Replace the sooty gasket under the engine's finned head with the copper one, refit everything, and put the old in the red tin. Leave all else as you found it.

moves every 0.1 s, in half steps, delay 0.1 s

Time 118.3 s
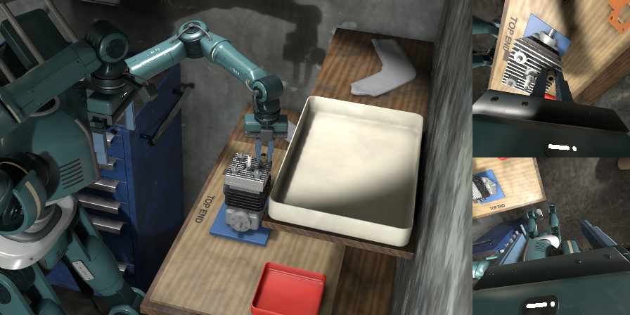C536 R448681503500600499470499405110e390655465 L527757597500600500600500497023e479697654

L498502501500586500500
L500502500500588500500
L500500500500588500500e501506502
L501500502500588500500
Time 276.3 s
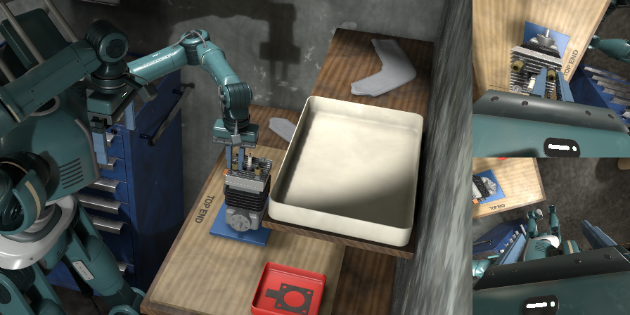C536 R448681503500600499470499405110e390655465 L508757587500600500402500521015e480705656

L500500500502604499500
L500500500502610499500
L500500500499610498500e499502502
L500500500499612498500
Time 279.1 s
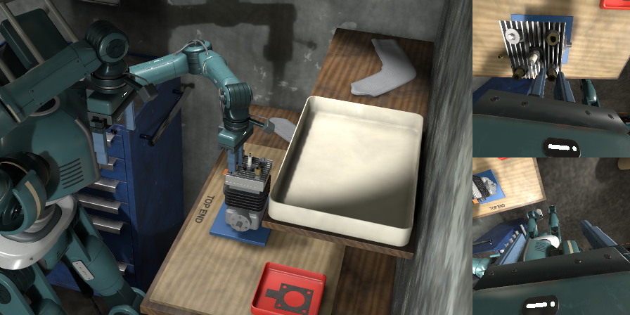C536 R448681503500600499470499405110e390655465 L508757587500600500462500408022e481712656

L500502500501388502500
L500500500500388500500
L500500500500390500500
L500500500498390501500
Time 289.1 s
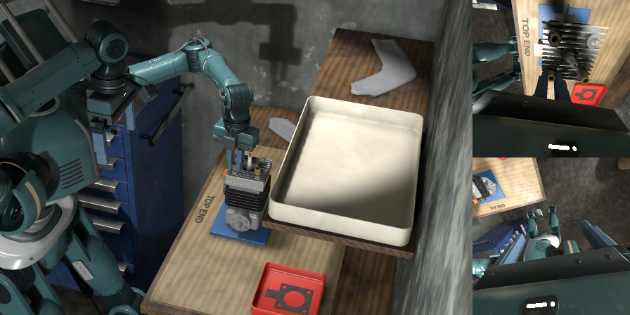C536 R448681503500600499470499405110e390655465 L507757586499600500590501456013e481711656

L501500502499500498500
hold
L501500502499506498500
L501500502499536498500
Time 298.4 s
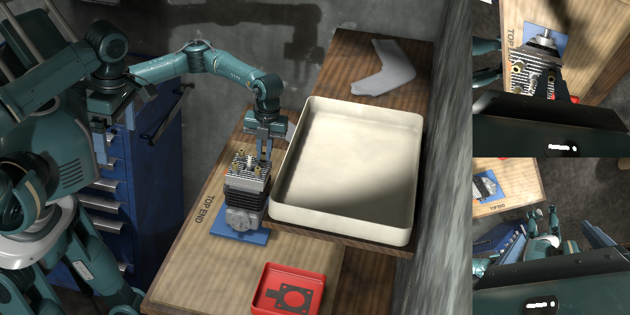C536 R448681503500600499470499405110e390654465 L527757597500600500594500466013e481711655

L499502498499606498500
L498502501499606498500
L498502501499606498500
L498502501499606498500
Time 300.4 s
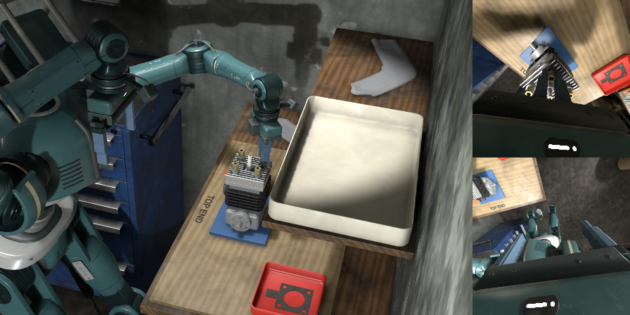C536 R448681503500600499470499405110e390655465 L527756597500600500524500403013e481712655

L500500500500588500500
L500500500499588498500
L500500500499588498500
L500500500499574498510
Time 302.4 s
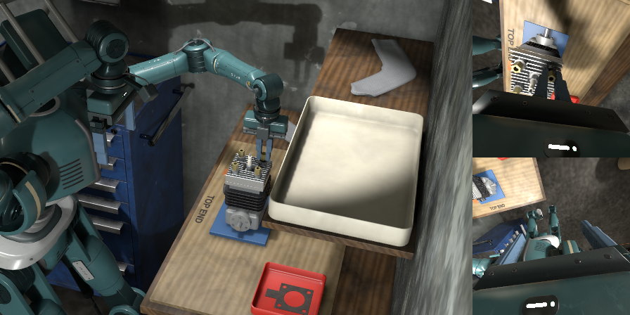C536 R448681503500600499470499405110e390655465 L527756597500600500594500466013e481711655

L500500500499606498500
L500500500501606498500
L500500500501606498500e500496500
L500500500499604498500
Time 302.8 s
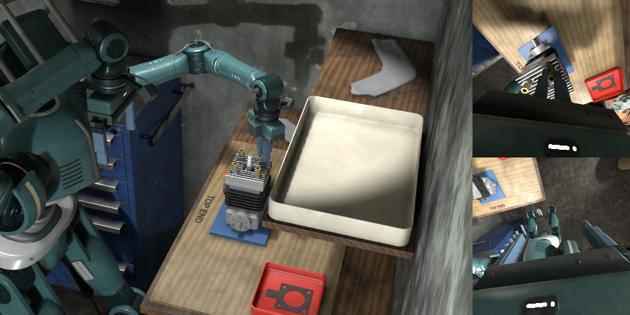C536 R448681503500600499470499405110e390655465 L527757597499600500542500409013e481712655

L500500500499604498500
L500500500499604498500
L500500500499606498500
L500500500499592498510
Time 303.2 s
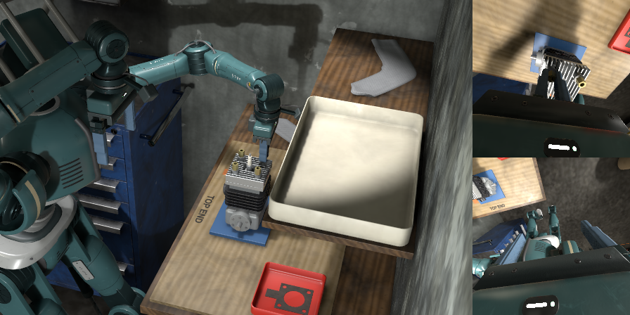C536 R448681503500600499470499405110e390654465 L527757597499600500465500406013e482712655

L501500502499516498509
L501500502499438498500e495492505
L498500501499402498500
L499498498498396501500
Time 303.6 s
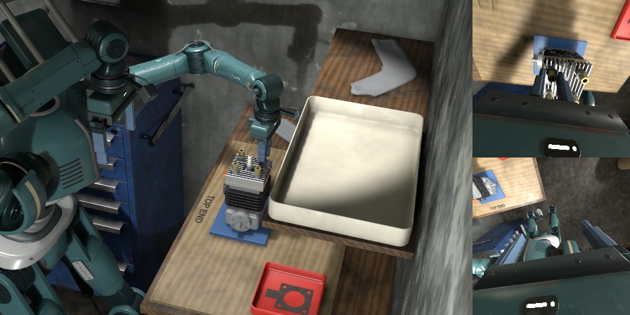C536 R448681503500600499470499405110e390655465 L527757597500600501469500405022e481712655

L500500500498394501500
L500500500498394501500
L500500500500396500500
L500500500501396502500
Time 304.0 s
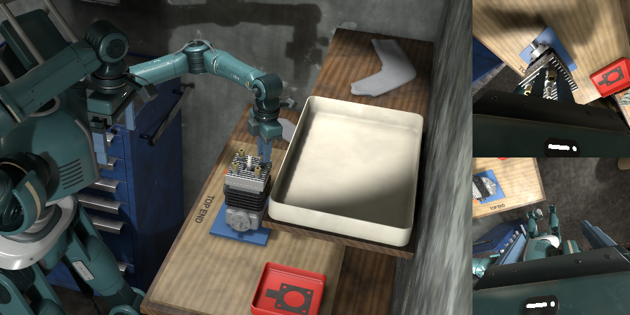C536 R448681503500600499470499405110e390655465 L527756597500600500546500411022e481712656

L500500500499394502500e501492498
L500500500498394501500
L500500500500396500500
L500502500500410500478
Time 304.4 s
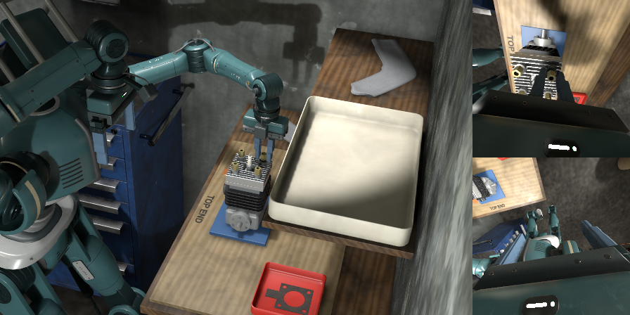C536 R448681503500600499470499405110e390654465 L527756597500600500595500470022e481711655

L500500500500482500500
L500500500500562500500
L500500500500598500500
L500500500500604500500e501498498
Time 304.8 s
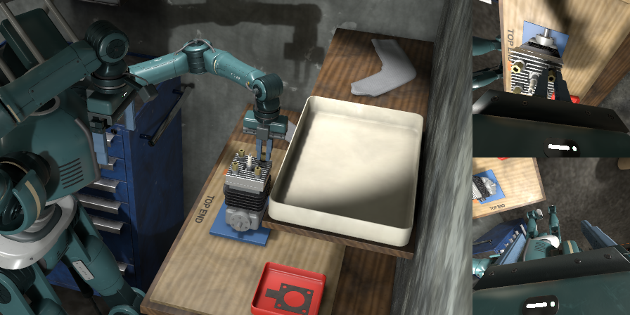C536 R448681503500600499470499405110e390654465 L527757597500600500594500466013e481711655

L500500500500606500500
L500500500499606498500
L500500500501604498500
L500500500501604498500
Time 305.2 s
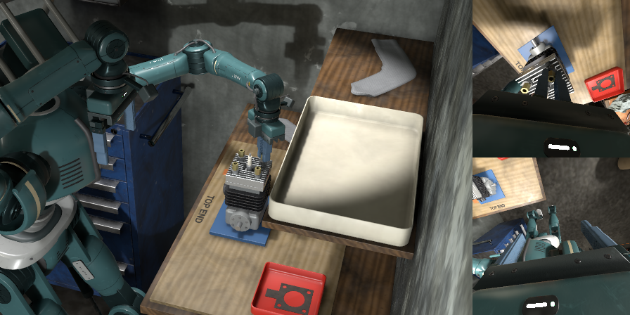C536 R448681503500600499470499405110e390654465 L527757597499600500542500409013e481712655

L500500500499606498500
L500500500499604498500e500496500
L500500500499604498500
L500500500499598498500
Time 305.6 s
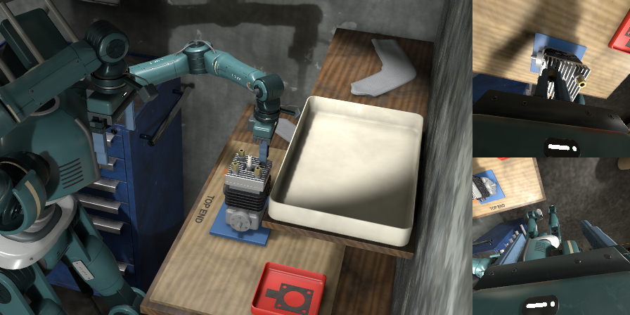C536 R448681503500600499470499405110e390654465 L527757597499600500465500406013e481712655

L500500500499562498500
hold
L501500502499504498500
hold
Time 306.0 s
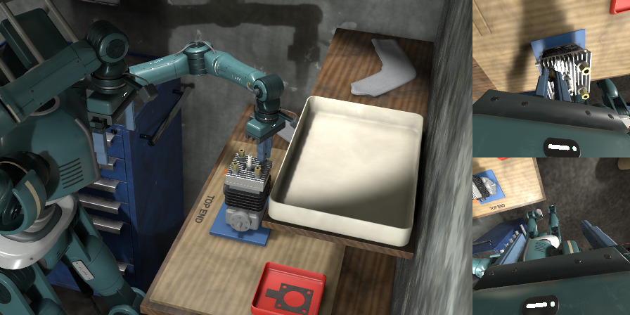C536 R448681503500600499470499405110e390654465 L527757597499600501433500425013e482712655

hold
L501500502499454498510
L500500500499410498509
L500500500498396501500
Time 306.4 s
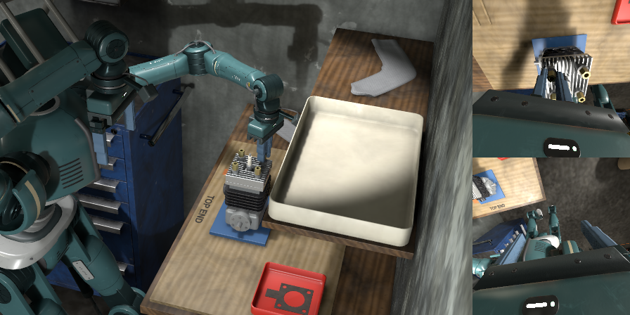C536 R448681503500600499470499405110e390654465 L527757597500600501452501412022e481712655

L500500500498396501500e497492503
L500500500500396500500
L500498500500396500500
L500500500498396501500
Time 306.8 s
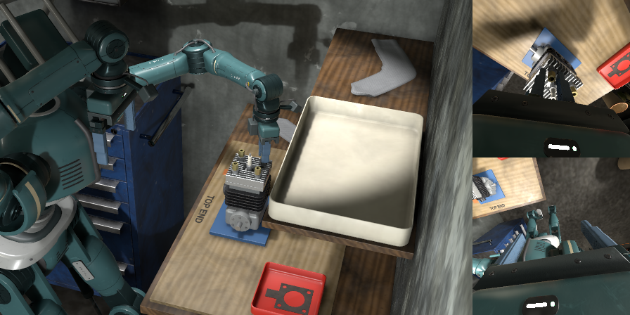C536 R448681503500600499470499405110e390655465 L527757597500600500527500404022e481711655

L500500500498394501500
L500500500499394502500
L500500500499394502500
L500500500500396500500e500494500
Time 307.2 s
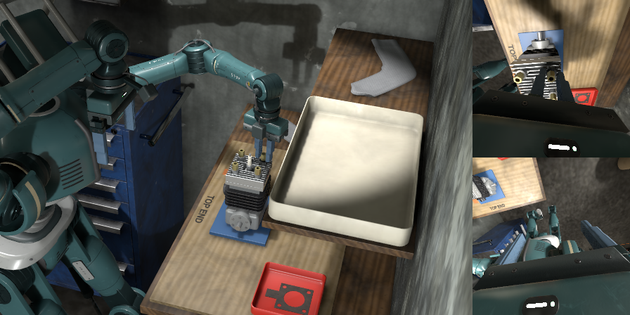C536 R448681503500600499470499405110e390655465 L527757597500600500588500452022e481712655

L500500500500410500478
L500500500500482500500
L498502501500560500500
L500502500500598500500
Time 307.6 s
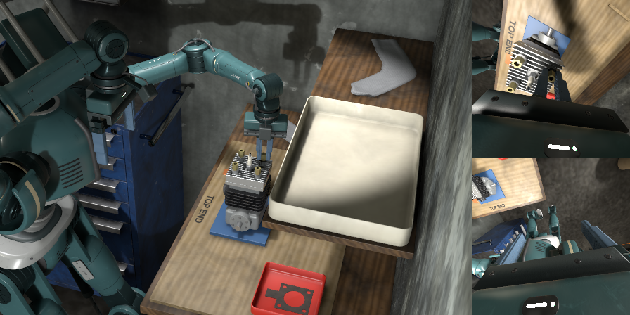C536 R448681503500600499470499405110e390654465 L527757597500600500599500485013e481711655

L500502500502606499500e501498498
L500502500501606498500
L500502500499606498500
L500500500499606498500
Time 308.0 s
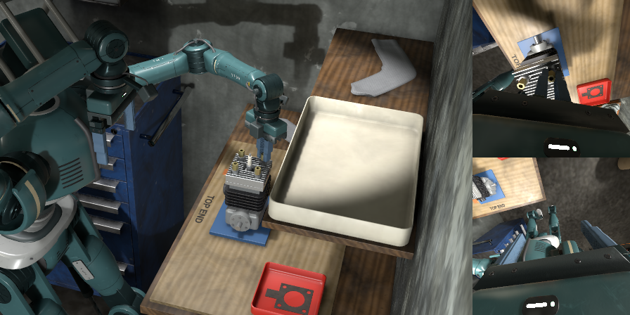C536 R448681503500600499470499405110e390654465 L527757597500600500559501420013e481711655

L498500501499606498500
L498500501499606498500
L498500501500606500500
L498500501500606500500e500500500
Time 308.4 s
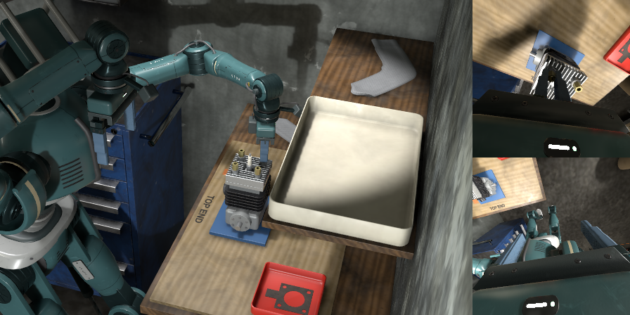C536 R448681503500600499470499405110e390654465 L527757597500600500483500401013e481712655

L498500501500590500510
L499500502500518500509
L500500500500438500500
L502500499500400500500e498490501
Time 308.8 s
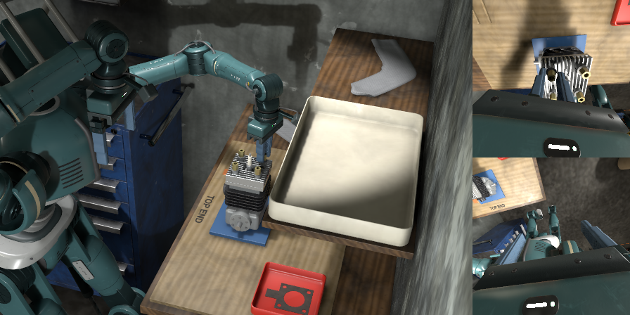C536 R448681503500600499470499405110e390654465 L527757597500600500452500412022e481713655

L500500500500394500500
L500500500498394501500
L500500500498396501500
L500500500498396501500
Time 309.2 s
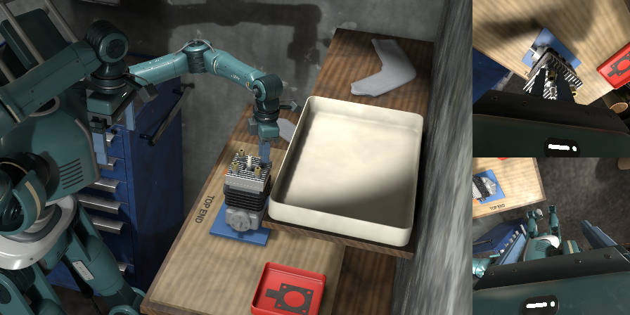C536 R448681503500600499470499405110e390655465 L527757597500600500528500404022e481711655

L500500500501396502500
L500500500501394502500
L500500500500394500500
L500500500498394501500e497490503
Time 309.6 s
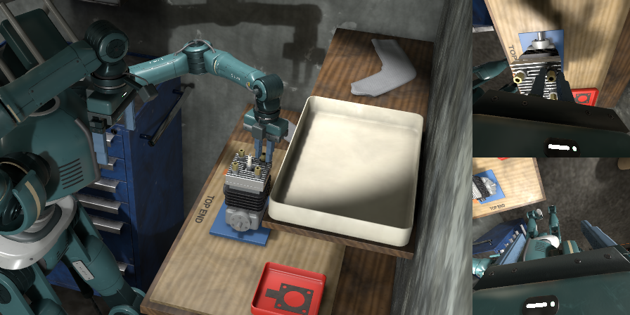C536 R448681503500600499470499405110e390655465 L527757597500600500588501452022e481712655

L500500500498410501478
L500498500500482500500
L500500500500562500500
L500500500499598498500
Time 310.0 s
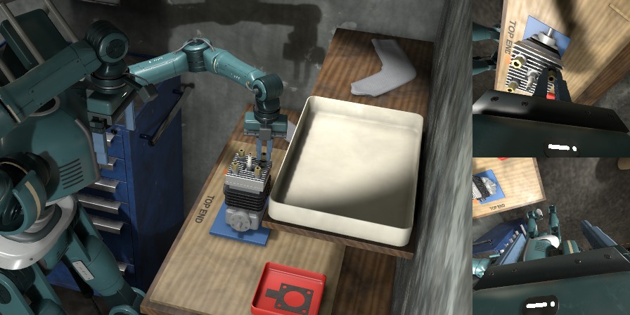C536 R448681503500600499470499405110e390655465 L527757597500600500599500485013e481710655

L500500500501606498500
L500500500501606498500
L500500500501606498500
L500500500501604498500
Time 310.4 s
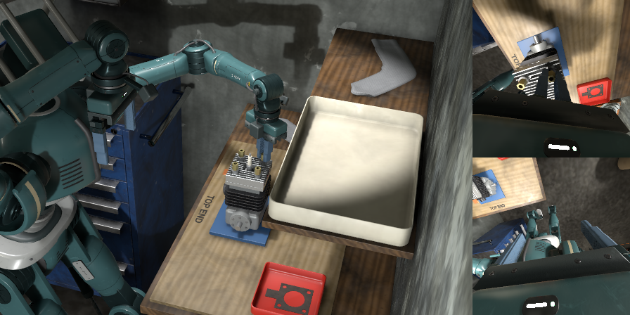C536 R448681503500600499470499405110e390655465 L527757597499600500559500419013e481712655

L500500500499604498500e500496500
L500500500499606498500
L498500501499604498500
L498500501499604496500
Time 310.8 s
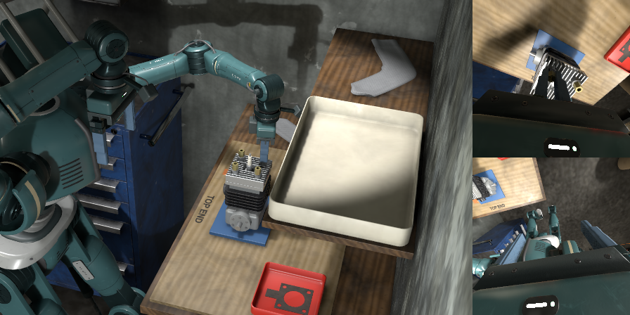C536 R448681503500600499470499405110e390654465 L527757597499600500484500401013e481712655

L498500501499592496510
L498500501499518498509
L501500502500440500500
L502500499500402500500e497492503
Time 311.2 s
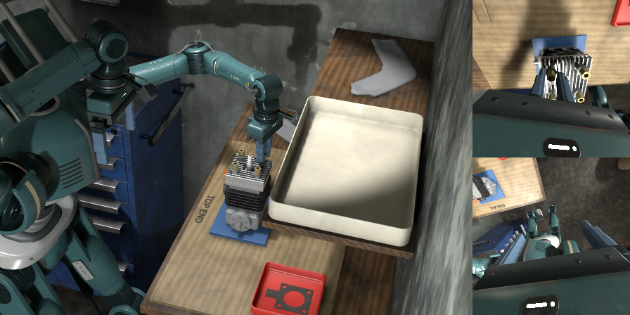C536 R448681503500600499470499405110e390654465 L527757597500600500452500413022e481713655

L502500499498394501500
L500498500498396501500
L500500500500394500500
L500500500500394500500
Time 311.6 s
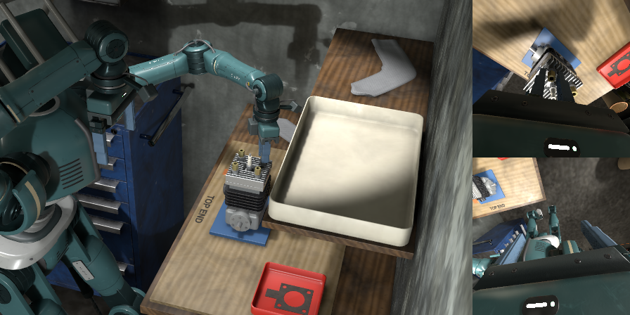C536 R448681503500600499470499405110e390655465 L527757597500600500528500404022e481712655

L500500500499394502500
L500500500499396502500e497492503
L500500500500396500500
L500500500500396500500
